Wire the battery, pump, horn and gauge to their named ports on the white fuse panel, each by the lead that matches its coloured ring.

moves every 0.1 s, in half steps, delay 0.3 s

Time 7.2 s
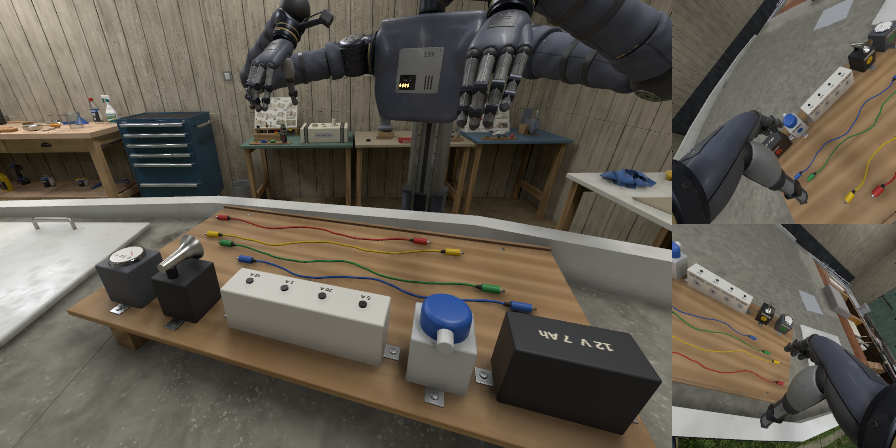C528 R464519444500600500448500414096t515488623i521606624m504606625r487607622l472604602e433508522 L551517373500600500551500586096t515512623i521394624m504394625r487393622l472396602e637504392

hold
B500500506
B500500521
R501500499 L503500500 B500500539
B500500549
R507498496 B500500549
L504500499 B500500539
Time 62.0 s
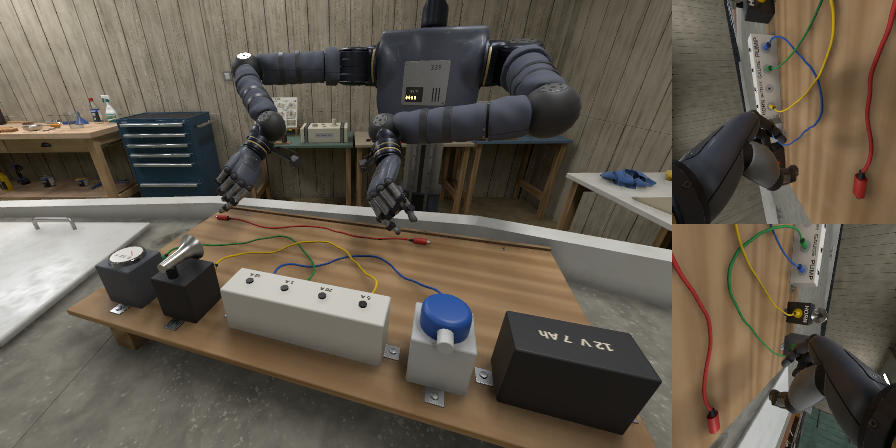C528 R429572420428569494517509402025t515519625i515575626m506543574r490540566l479539559e430502513 L533572390557570456567492573024t515481624i515426626m506457574r490460566l479460559e597521399

R484516546495524497500 L526514536494470505500e460450509
R494510529497510500500 L516510524499484501500e475478508
R501504513 L509504510
R501500501 L504502502
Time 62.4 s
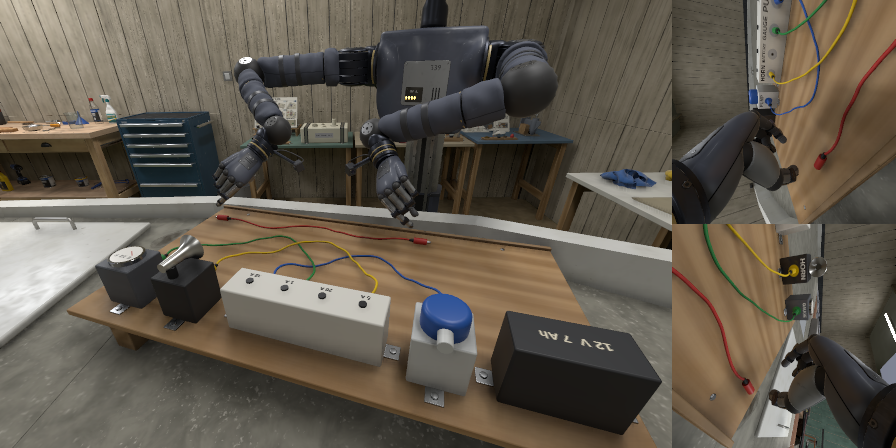C528 R425575434433573511482499402025t515519625i515575626m506543574r490540566l479539559e430505518 L539575402563573473538502593024t515481624i515426626m506457574r490460566l479460559e585512402

hold
hold
R496524501503500513500t500506500i500494500 L500522500495500486500t500496501i500506500e477508513
R491546502508498527500 L504544499492500473500e452512527
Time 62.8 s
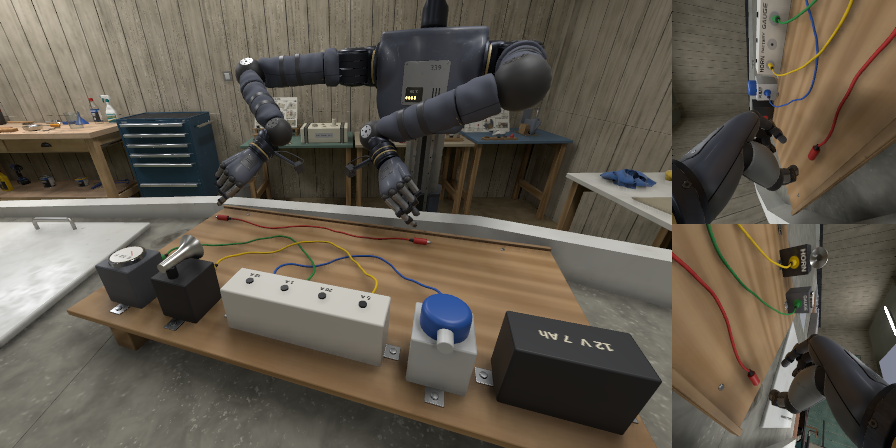C528 R424576437433573513480498402025t515519625i515575626m506543574r490540566l479539559e430505520 L541576405564573476534502594024t515481624i515426626m506457574r490460566l479460559e582509403

R489556502508498530500i500494500e504524441 L504554499492500470500t500496500i500507499e448522532
R490556501505498527500t500505500i500494500 L503554497493500474500t500495500i500507500e458534532
R497542500503498519500t500505500i500494500 L501542499495500483500t500495500i500506500
R501530501504498510500t500505500i500494500 L503528500498500491500t500496500i500505500
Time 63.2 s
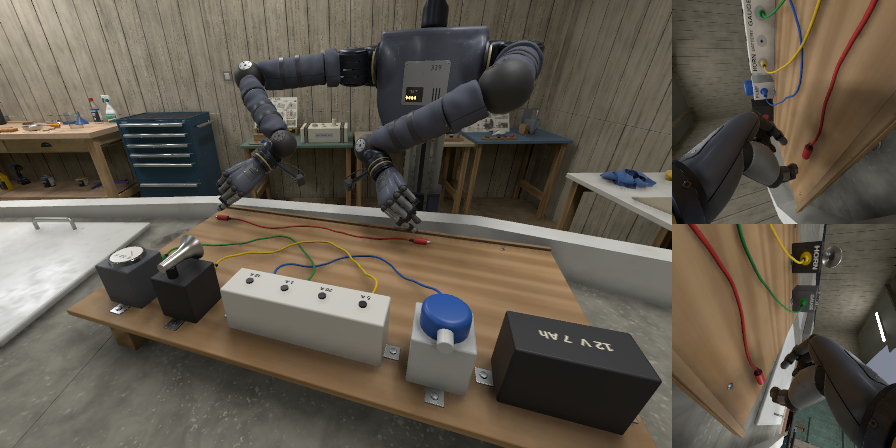C528 R422584437422561515481500402017t515524625i515569626m506543574r490540566l479539559e430509512 L542584404575560473534501594018t515477625i515431626m506457574r490460566l479460559e574512407

R501516501t500505500i501493500 L504518502t500495500i501506500
R501508501t500505500i501493500 L503510500t500495500i501506500
Rt500505500i501493500m500500501 Lt500495500i501506500
Rt500506500i501493500 Lt500495500i501507500
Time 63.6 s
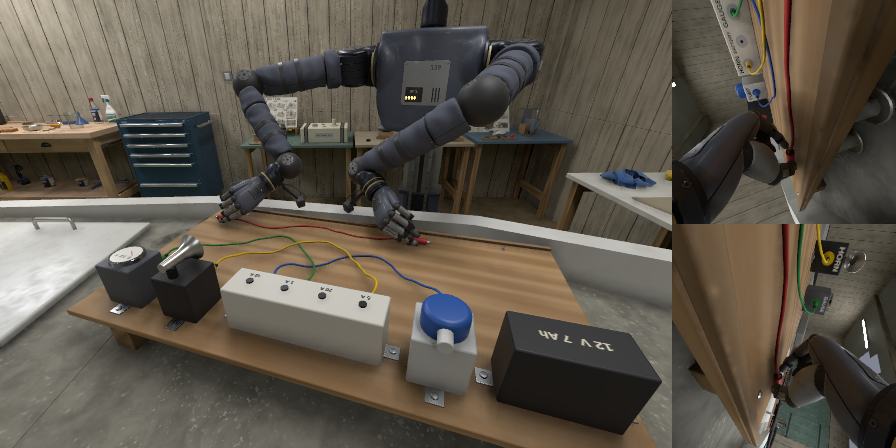C528 R421591437416553515482500402008t515530625i516562626m506543574r490540566l479539559e431512506 L543591404580553472533500594009t515472625i515438626m506457574r490460566l479460559e570518411

Rt500504499i501494498 Lt500499500i501508500
Rt501510496i502489495m500500498r500501498l500500499 Lt500495499i501507498
Rt502516494i503483493m500500497r500500497l500500497 Lt501489496i502512495m500500498r500499498l500500498
Rt502516494i503483493m500500497 Lt502481494i503515493m500500497r500500497
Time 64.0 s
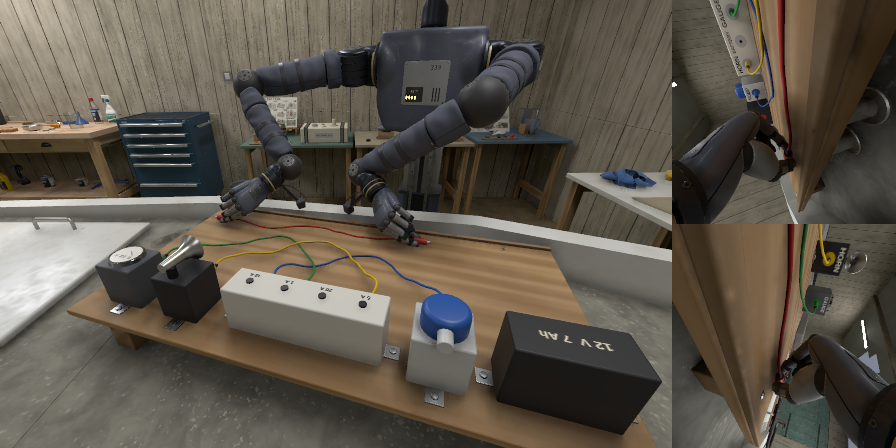C528 R421591437416553515482500402004t515532625i516559627m506543574r490540566l479539559e431513506 L543591404580553471534500594004t515468625i516441627m506457574r490460566l479460559e570518411

Rt502516495m500500497r500500497 Lm500500497r500500497l501500497
Ri503482493m500500497r500500497l501501498 Lt502481494i503519492m500500497r500500497
R500500500m500500497l501501498 L500500500t502483495m500500497r500500497l501499498
R505486490m500500497r500500497l501501498 L501486492t502485496i503517494m500500497r500500497l500500498
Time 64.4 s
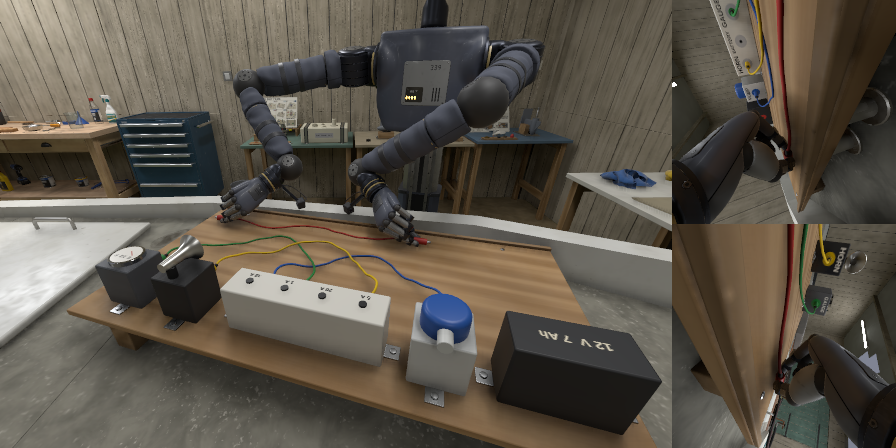C528 R421591437416552515482500402002t515534624i516558626m506543571r490540562l479540556e431513506 L543591404580553471534500594002t515466624i516442626m506457571r490460563l479460557e570518411

R514468474501498499500m500500497l500500498 L501468477500502500500t502487496i503515495m500500497r500500497l500500498
R538454450504490499500t502513496i501485495m500500497r500501497l500500498 L513454454503512500500t502491497i502510497m500500497l500500498e545474466
R561450433507480499500t502509498i500490497m500500497l500500498 L524450436507522499500m500500497r500499498l500499498e571474453
R575458425509468498500t502507498i499492497 L534458430509534495500t501490497m500499498e581458452
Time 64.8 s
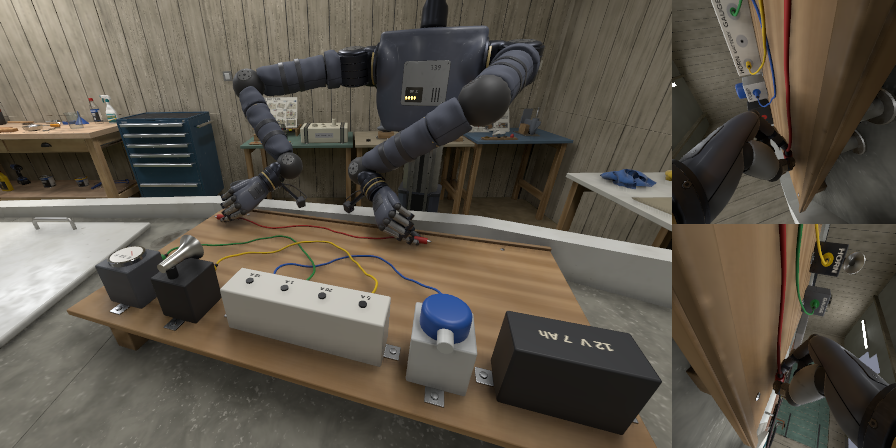C528 R422588435416553515483500402002t515534624i518558626m506543567r491540559l479541554e431512505 L543588402580553471534500594002t515467625i516443626m507457568r491460560l479460554e572515410

R581468426510460499500m500501498r499502499l500501499 L534470433510544494500e579442459
R579478432511454501500t503509498i501491497m500501499 L532478440510550494500t501488497i501512496m500499499r499499499l500499499e584444465
R576484435514452501500 L530482447510550494500t502487497i502513496m500499499e595460469
R575488436515452502500t502511497i502490497 L531488448510550491500t502485496i502515495r499499499
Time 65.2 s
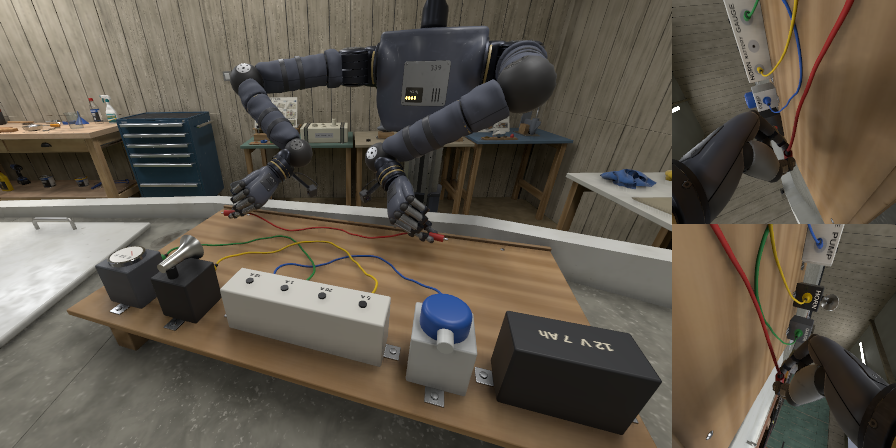C528 R438579418415553499505507400003t515532625i516558626m506544564r490541557l479541552e433508496 L548579386572553455556493582003t515467624i516443626m507456565r491459558l479459552e588506400

R576490435514450504500t501513496i502488496e514478458 L533490444509550489500t502484495i503517494m500500499r500499499l500500499e601466485
R576492435512450505500t501514495i502487495m500501499r500501499e517476456 L534492445509550489500t502482494i503518493e615484491
R575492436512450505500t501515495i502485494e520478456 L534496445508550491500i503519493r500499499e620500500
R575496436511450506500t502517495i503483494e524478452 L533496447506550489500e620502509
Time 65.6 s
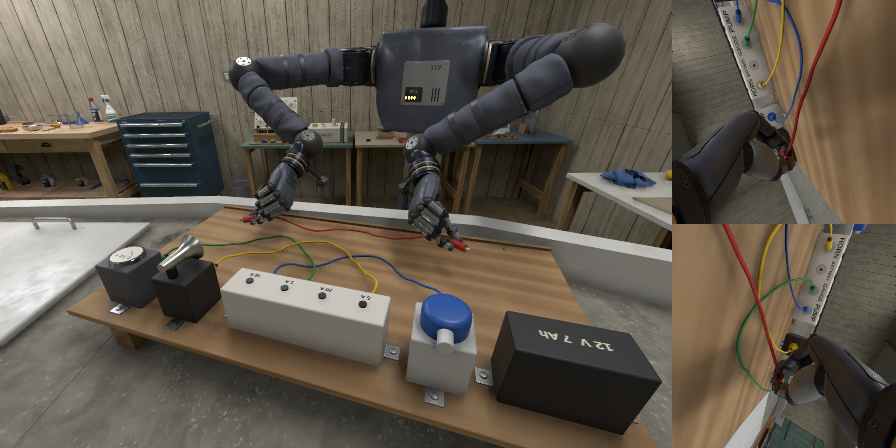C528 R455576403419553474541518411003t516533625i516558626m506544564r490542557l478542551e436504486 L554576373554553434582482554003t515467625i516443626m507455564r490458557l478458552e610497395

R575498436509450508500i503484494e530476447 L533496447505550488500e614506517
R573498435511452509500 L533500444502552487500e601508523
R573502432511452509500 L535504440502552487500e590504527
R575504428508452509500 L535504437502550487500e567490524
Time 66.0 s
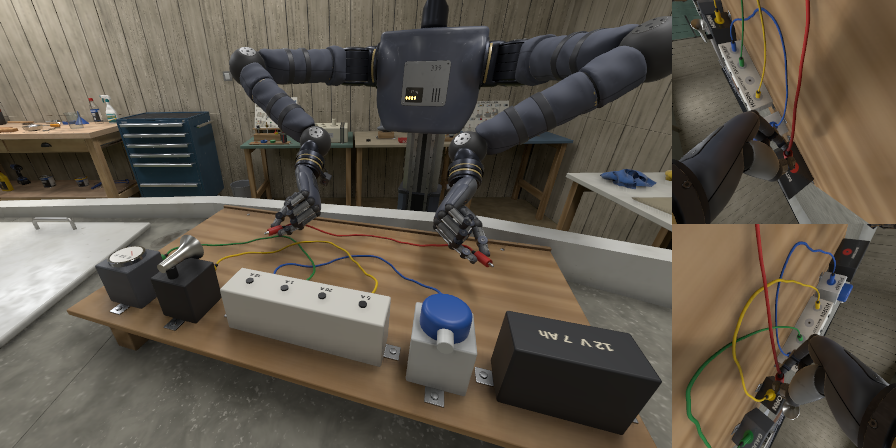C528 R472575387431552449570529434003t516533625i517558626m506546563r490543556l478542551e441499475 L561574361531552421594472518003t515467625i516443626m507455563r490457556l478458551e635497396

R574506427506456510500 L534506433499548487500e539484516
R568510426505462509500 L531510430498544489500e515476508
R561512430502470506500 L528512432498538491500
R543510446501484504500 L517510447499522496500t502484495i503517494
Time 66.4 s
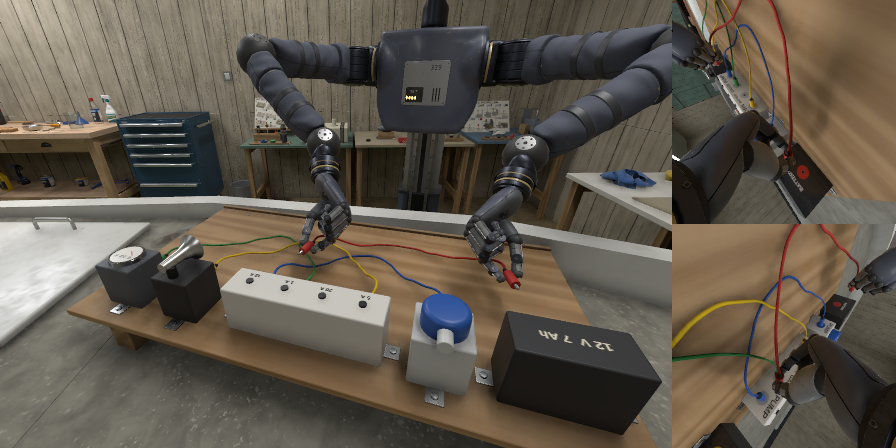C528 R490576370448551431585539465003t516533625i517558626m506546563r490543556l478542551e453492460 L568576347504551414591462482003t515467625i516443626m507455563r490457556l478458551e650496401

R523510469501494501500 L508508466501508499500t502488497i502512496m500500499
R508504488t502514495i502486494l500500499 L499504487t502491498i502510497
R501500499t502509497i501490497 Lm500500501l500500501
Rt501507498i500492498 L498498504t501490497r500500501
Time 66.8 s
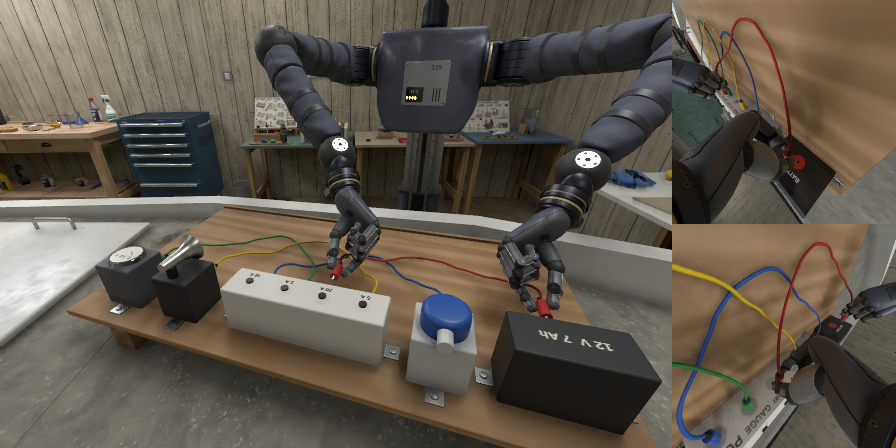C528 R500578358457550425588543478003t516533625i517558626m506546563r490543556l478542551e466491449 L572578334491550414584458466003t515467625i516443627m507455563r490457556l478458551e647492400

Rm500499501r500500501l500500501
Ri501491497
Rr500499501
R499504499t501511497i502488496 L499504499t501487496i502514495
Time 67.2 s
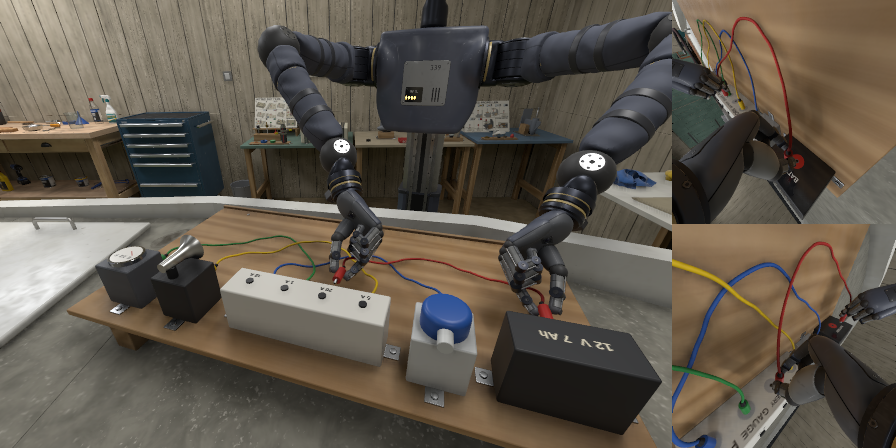C528 R500578358457550425588543478004t516533624i516558626m506545563r490543556l478542551e467491449 L572578334491550414584458466003t516467625i516443627m507455564r490457557l478458552e646492400

R496514493t501514496i502486495 L498512494t501485495i502516494r500500499
R495520486m500500499r500501499 L495520488m500500499
R494520481l501500499 L495522486t502484495l501500499
R494516481 L495516486r500499499
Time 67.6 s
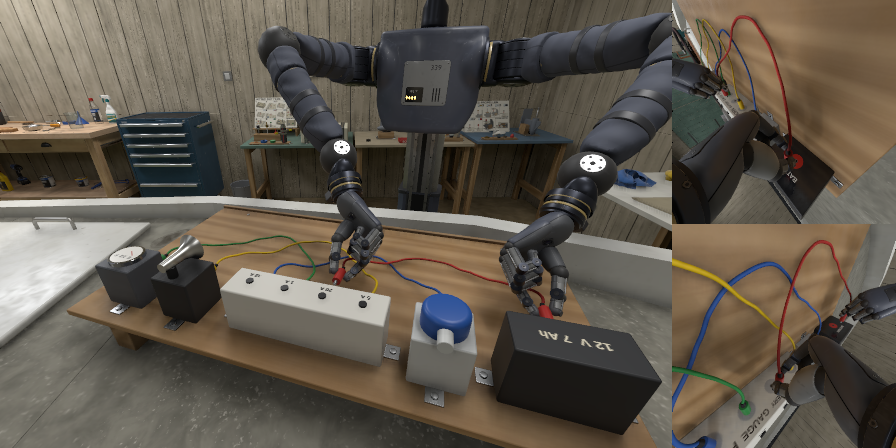C528 R500579357457550425588542478003t516533625i516558626m506545564r490542557l478542552e467493448 L571579334491550414584458466003t515467625i516443626m507455564r490457557l478458552e646493400

R494508484 L497508487
R495502486 L495502488
R495500488 L495500488
R495498488 L497500487
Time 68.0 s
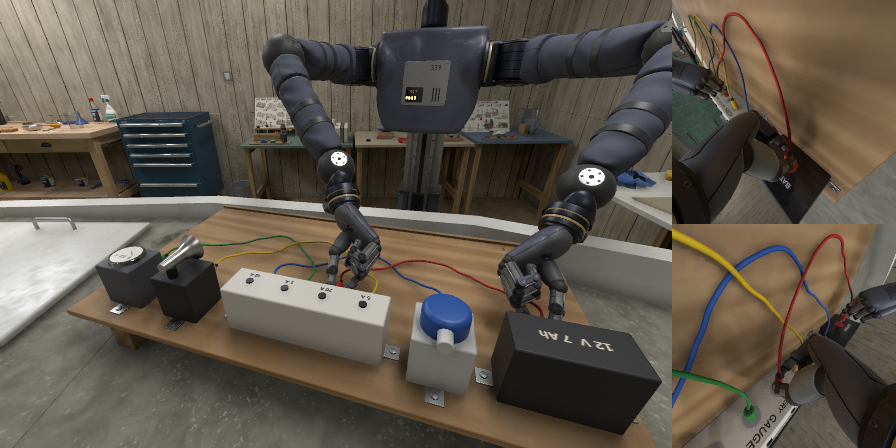C528 R499583353457551425588542478003t516533625i516558626m506545563r490543556l478542551e469496446 L570583330491551414584458466003t515467625i516443626m507455563r490457556l478458551e643496399

R494498487 L495500488
R494500487t501515495i503485494e499510501 L495500488t501483495i503517494
Rt501518494i503482493e496512501 Lt501480493i503519492
Rt501521492i504480491 L496500490t501477492i504522491
